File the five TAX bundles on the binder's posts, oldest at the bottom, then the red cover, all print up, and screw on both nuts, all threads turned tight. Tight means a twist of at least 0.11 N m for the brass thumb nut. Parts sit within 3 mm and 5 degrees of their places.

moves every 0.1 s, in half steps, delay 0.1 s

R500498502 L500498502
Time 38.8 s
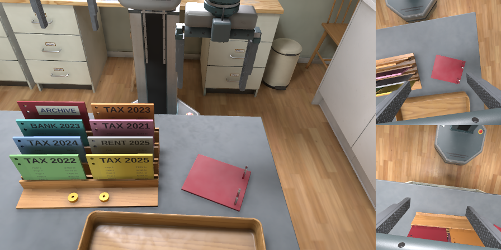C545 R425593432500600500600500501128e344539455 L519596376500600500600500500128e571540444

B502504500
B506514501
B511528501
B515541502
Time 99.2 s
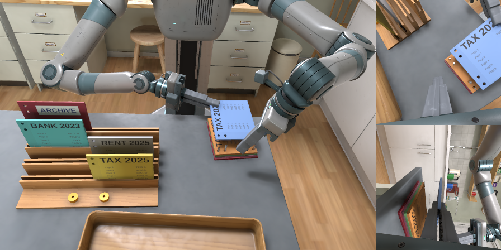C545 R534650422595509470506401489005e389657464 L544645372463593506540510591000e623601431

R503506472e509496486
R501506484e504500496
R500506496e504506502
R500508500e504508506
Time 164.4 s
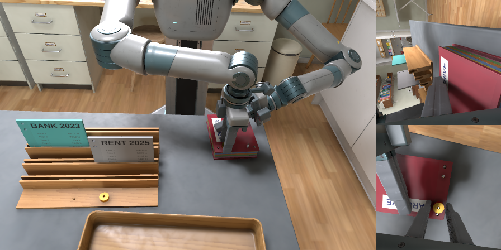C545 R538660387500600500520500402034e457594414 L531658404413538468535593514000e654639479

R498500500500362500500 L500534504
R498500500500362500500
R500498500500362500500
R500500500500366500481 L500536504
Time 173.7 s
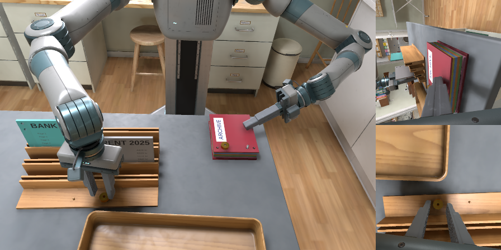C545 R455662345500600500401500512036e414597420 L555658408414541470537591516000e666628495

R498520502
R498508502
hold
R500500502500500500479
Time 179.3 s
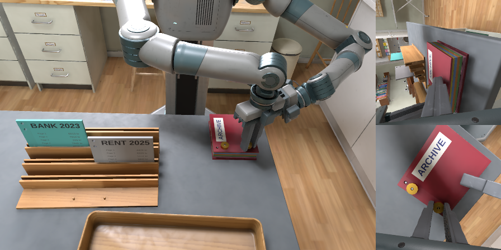C545 R555659387500600500592500540022e474594417 L555658408414540469537591516000e666628494

R498504502500642498500
R498504502500642498500
R498504502500642498500
R500504502500642500500
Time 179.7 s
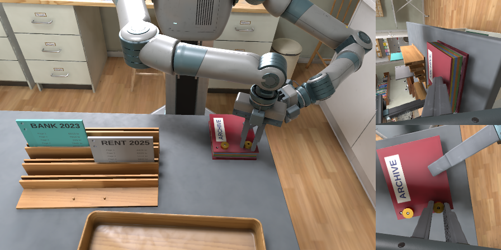C545 R554659387500600500591500459022e474594417 L555658408414540469537591516000e666628494

R500504502498642500500
R500504502498642500500
R500504502498640500500e506518502
R500504502500642498500 Le500496494
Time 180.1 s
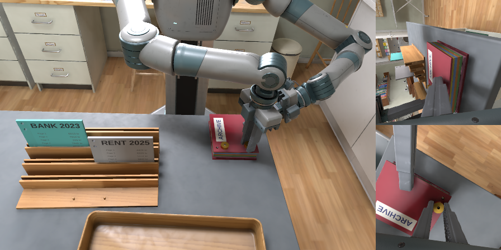C545 R554659387499600500530500404022e475595417 L555658408414541469537591516000e666628494

R500504502500642498500
R500504500498642498500
R500504500500642500500
R500504500500642500500
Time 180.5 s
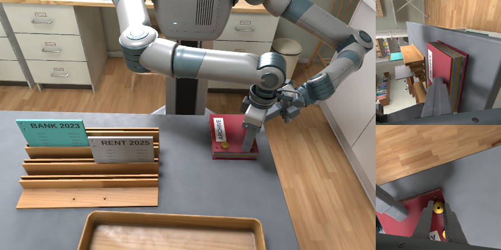C545 R554659388500600500449500414022e474598417 L555658408414540469537591516000e666628494

R500504500500642500500
R500504498498642500500
R498504498498642500500
R498504498500642500500
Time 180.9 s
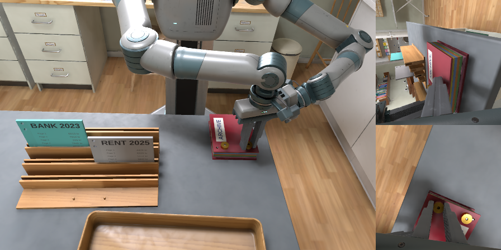C545 R555659388500600500402500481022e475599417 L555658408414540469537591516000e666628494

R498504498500642500500e506520504
R498502498500642498500
R498502498500642500500
R496502500500642500500
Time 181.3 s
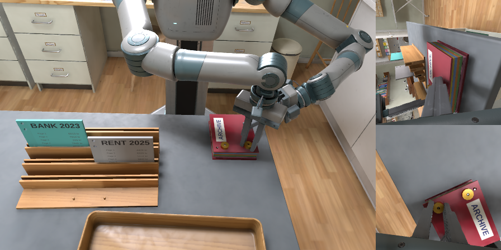C545 R555659388500600500420500561022e475601417 L555658407414540469537591516000e666628494

R496502500498640500500
R496502500498608500500
R496502500500564500500
hold
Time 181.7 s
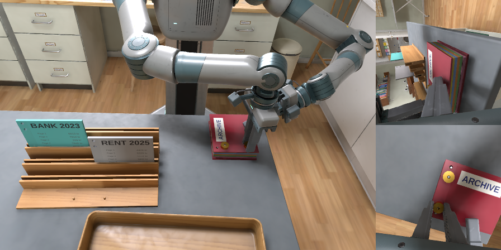C545 R555659388500600500488500599022e476603418 L555658407414540469537591516000e666628494

hold
hold
R496502502500452500512
R496502502500404500500
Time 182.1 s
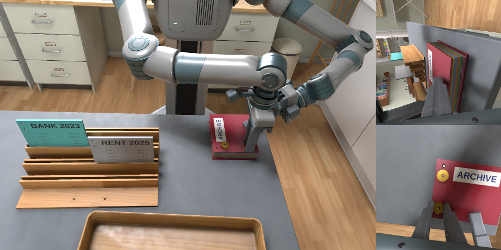C545 R555659388500600500499500600022e476604418 L555658407414540469537591516000e666628494

R498500500500368500500
R498498500500360500500
R498498502500358500500
R498498502500358500500
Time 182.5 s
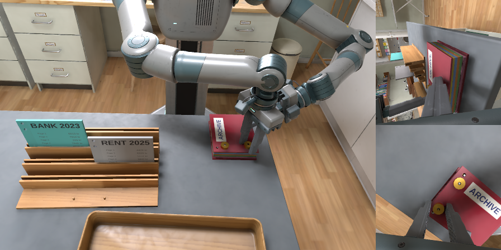C545 R555660387500600500438499579034e476602417 L555658407414540469537591516000e666628494

R498498502500358498500e498496500
R498498502500358498500
R498498502500356500500
R498498502498356500500
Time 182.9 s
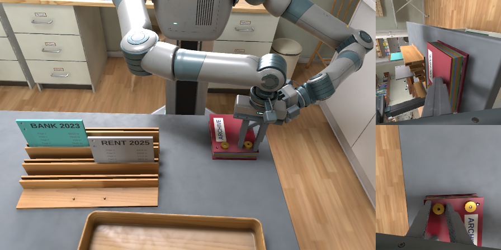C545 R555660388500600500400500505034e475600417 L555658407414540469537591516000e666628494

R498498500500356500500
R498498500500358500500
R498498500500358500500
R498498502500358500500
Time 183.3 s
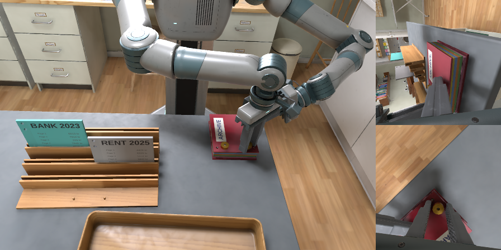C545 R555660387500600500431500428034e475598417 L555658407414540469537591516000e666628494

R498498502500356500500
R498498502500356500500
R498498502500356500500
R498498502500358500500
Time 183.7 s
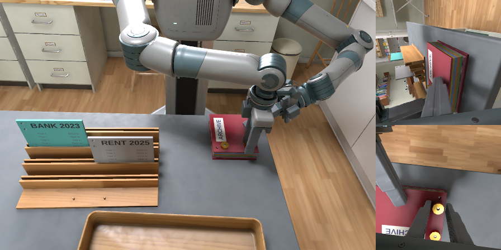C545 R555660387500600500510500400034e474596417 L555658407414540469537591516000e666628494

R500498502500358500500
R500498502500358500500
R500498502500356500500e504504502
R498498502500356500500
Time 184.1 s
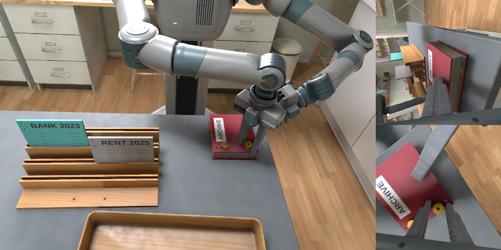C545 R555660388500600499581500442034e474594416 L555658407414540469537591516000e666628494

R498498502500356502500
R498500502500358502500
R498498502500358500500
R498498502500364500481
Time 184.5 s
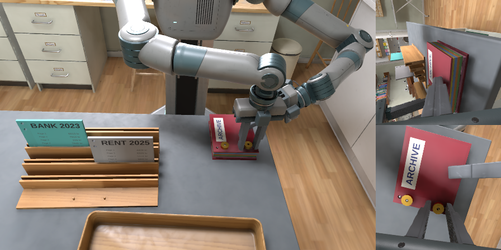C545 R555660388500600500597500524034e474594417 L555658407414540469537591516000e666627494

R498498500500404500500
R498498502500450500500
hold
R498498502500504500500
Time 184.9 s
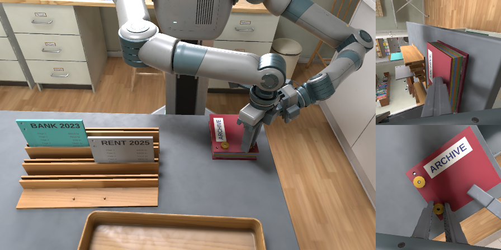C545 R555660388500600500565500576022e474593416 L555658407414540469537591516000e666627494

R498498502500546500500
R498498502500590500490
R498498502500624500500
R498498502500638500500
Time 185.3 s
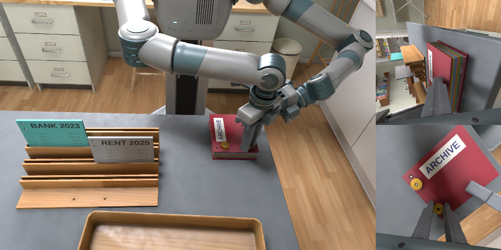C545 R555660388500600500579500561022e474593416 L555658407414540469537591516000e666627494

R498498502500642500500
R498498502500644500500e504512502
R498498502500644500500
R498498502500644500500
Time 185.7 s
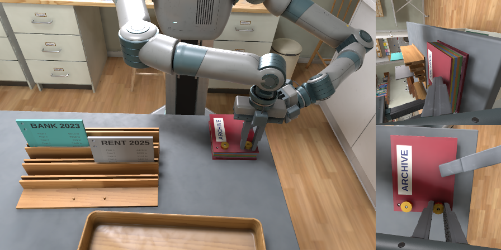C545 R555660388500600500598500482022e474594417 L555658407414540469537591516000e666627494

R498498502500644500500
R498498502500644500500
R498498502500644500500
R498498502500644500500
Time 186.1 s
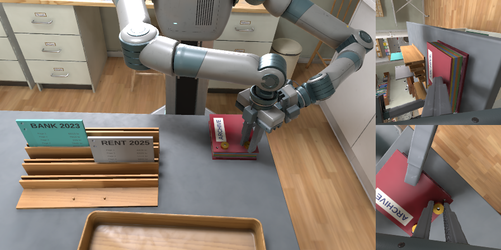C545 R555660388500600500550500413022e474595417 L555658407414540469537591516000e666628494

R498498502500644500500e506512502
R498498502500644500500
R498498502500644500500
R498498502500644500500
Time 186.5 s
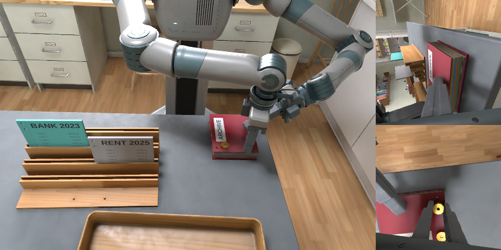C545 R555660388500600500467500406022e475597417 L555658407414540469537591516000e666628494

R498498502498646500500
R498498502498646500500e508516502
R498498502500644500500
R498498502500644500500
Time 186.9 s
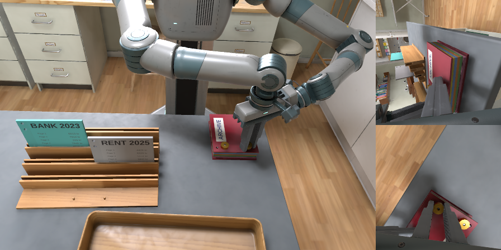C545 R555660388500600500407500465022e475598417 L555658407414540469537591516000e666628494

R498498502500644500500
R498496502500644500500
R498496502500644500500
R498496502500644500500
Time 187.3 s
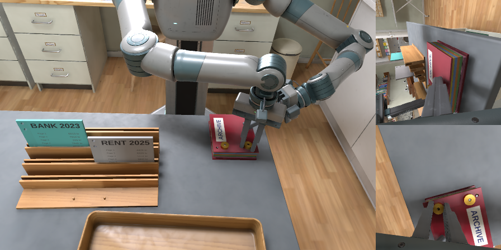C545 R555660388500600500412500548022e475601417 L555658407414540469537591516000e666628494

R498496502500644500500e508518504
R498496502500640500500
R498496502500602500500
hold
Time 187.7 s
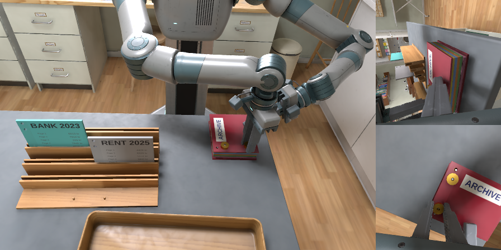C545 R555660388500600500479500598022e475604418 L555658407414540469537591516000e666628494

R498496502500518500500
hold
hold
R498496502500452500512
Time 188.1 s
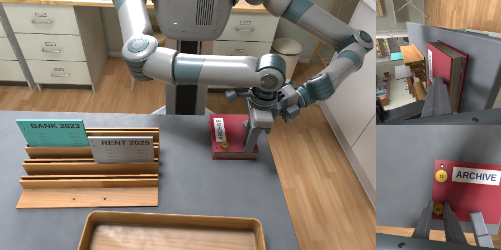C545 R555660388500600500503500600022e476604418 L555658407414540469537591516000e666628494

R498496502500404500500
R498498500500368500500
R498500500500360500500
R498500502500358500500
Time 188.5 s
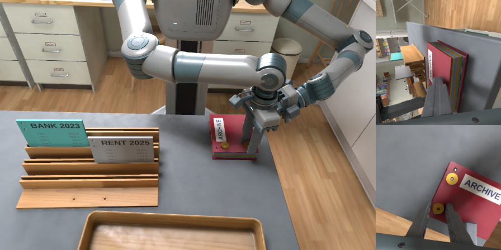C545 R555660388500600500460500592034e475603418 L555658407414540469537591516000e666628494

R498498502498356500500
R498498502500356500500
R498498502500356500500
R498498500500358500500
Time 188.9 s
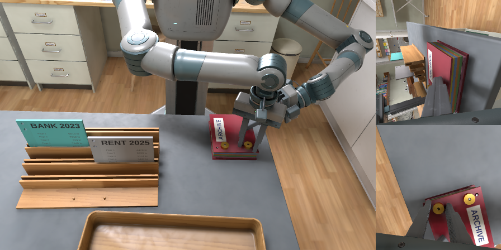C545 R555660388500600500404500530034e475600417 L555658407414540469537591516000e666628494

R500498502500358498500
R498498502500358498500
R498498502500356500500e506498500
R498498502500356500500
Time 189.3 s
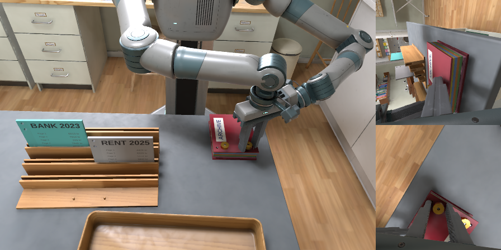C545 R555660388500600500410500457034e474598417 L555658407414540469537591516000e666628494

R500498502500356500500
R498498502500358500500
R498498502500358500500
R498498500500358500500
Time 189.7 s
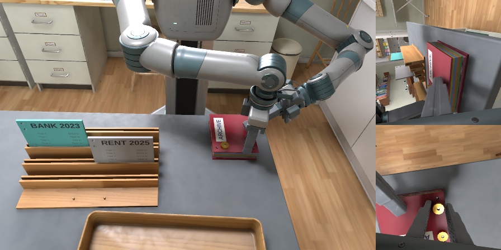C545 R555660388500600500484500401034e474597417 L555658407414540469537591516000e666628494

R498498500500356500500
R498498502500356500500
R498498502500356500500
R498498502500358500500
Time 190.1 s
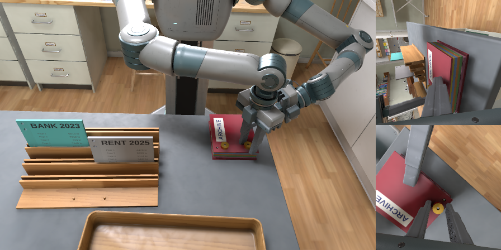C545 R555660387500600500565500424034e474595417 L555658407414540469537591516000e666628494

R498498502500358500500
R498498502500358500500
R498498502500356500500
R500498502500356500500
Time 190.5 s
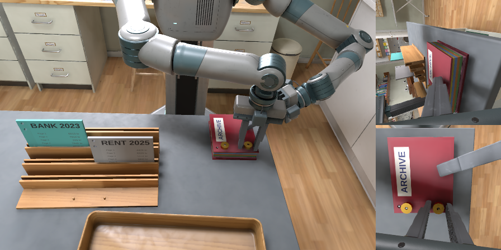C545 R555660388500600500600500499034e474594416 L555658407414540469537591516000e666628494

R500498502500364500481
R500498502500404500500
hold
hold
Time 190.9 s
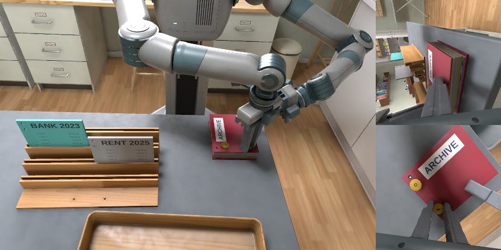C545 R555660388500600500572500570023e474593416 L555658407414540469537591516000e666628494

R498498502498506500500
R498498502498548500500
R498498502500592500500e504514502
R498498502500626500500
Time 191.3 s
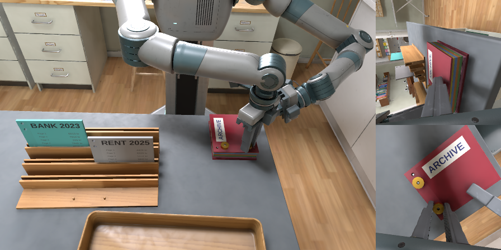C545 R555660388500600500572500569023e474593416 L555658407414540469537591516000e666627494

R498498502500640500500
R498498502500642500500
R498498502500644500500
R498498502500642500500
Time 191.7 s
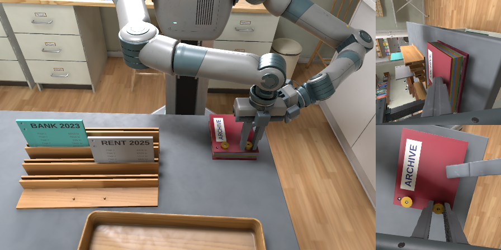C545 R555660388500600500600500498023e474594417 L555658407414540469537591516000e666627494

R498498502500644498500
R498498502500644498500
R498498502500644498500
R498498502500642500500
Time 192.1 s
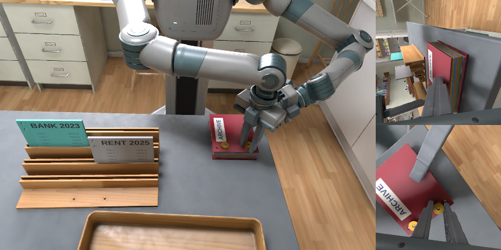C545 R555660388500600500564500423023e474595417 L555658407414540469537591516000e666627494

R498498502500642500500
R498498502500642500500
R498498502500644500500
R498498502500644500500
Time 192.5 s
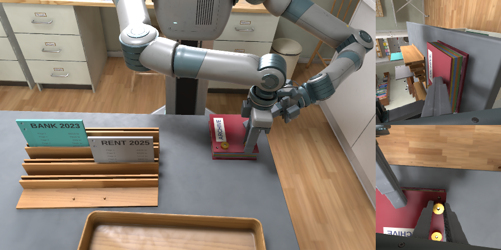C545 R555660388500600500484500401023e474596417 L555658407414540469537591516000e666627494

R498498502500644500500e508516502
R498498502500642500500
R498498502500642500500
R498498502500642500500
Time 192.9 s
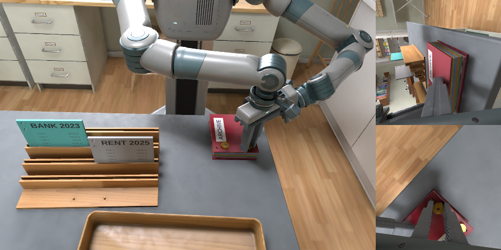C545 R555660388500600500415500448023e475598417 L555658407414540469537591516000e666627494

R498498502500644500500
R498496502500644500500
R498496502500644500500
R498496502500644500500e508520504
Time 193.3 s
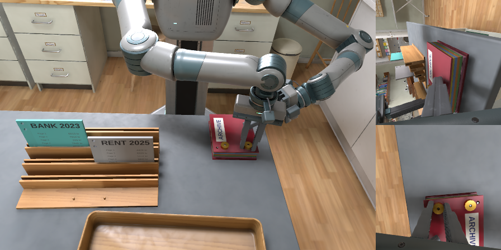C545 R555660388500600500405500531023e475600417 L555658407414540469537591516000e666628494

R498496502500644500500
R498496502500642500500
R498496502500634500500
R498496502500596500500
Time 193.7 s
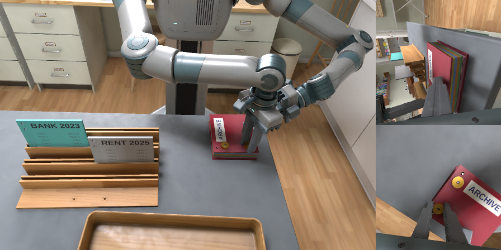C545 R555660388500600500461500592023e475603418 L555658407414540469537591516000e666627494

hold
hold
hold
hold
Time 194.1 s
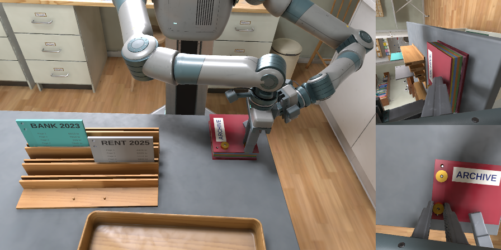C545 R555660388500600500502500600023e475604418 L555658407414540469537591516000e666627494

hold
hold
R498494502
hold
R498492502
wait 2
R500492502500454500511
R502492500500406500500
R502494502500368500500
R500500502500360500500
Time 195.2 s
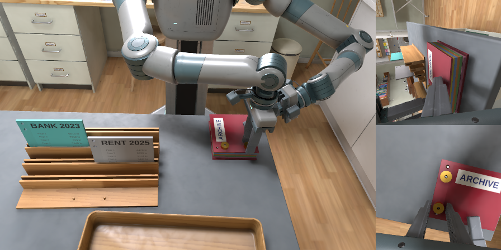C545 R555659388500600500480500598034e476603418 L555658407414540469537591516000e666627494

R498500502500358500500
R498498500500358500500
R498498502500356500500
R498498502500356500500
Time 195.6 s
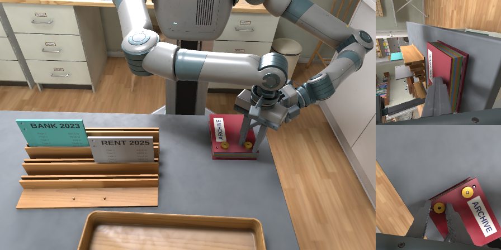C545 R555659387500600500413500550034e476600417 L555658407414540469537591516000e666627494

R498498502500356498500
R498498502500356498500
R498498502500358498500
R498498502500358500500
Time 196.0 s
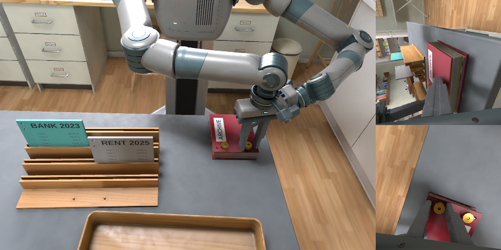C545 R555659388500600500406500466034e475598417 L555658407414540469537591516000e666627494

R498500502500358500500
R498498500500356500500e502500502
R498498500500356500500
R498498502500356500500
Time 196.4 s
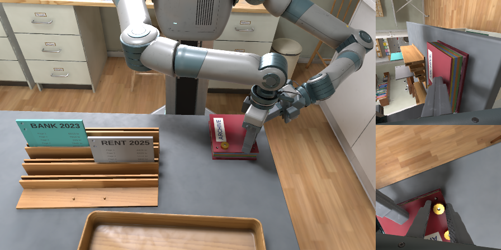C545 R555659388500600500464500407034e475596417 L555658407414540469537591516000e666627494

R498498502500358500500
R498498502500358500500
R498498500500358500500
R498498502500356500500
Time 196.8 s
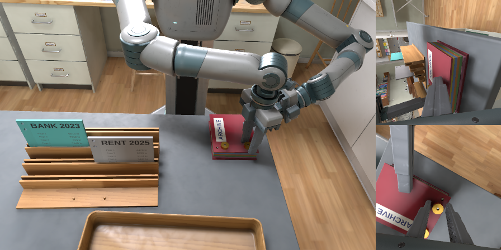C545 R555659387500600500547500412034e475595417 L555658407414540469537591516000e666627494

R498498502500356500500
R498498502500356500500
R498498502500358500500
R498498502500358500500
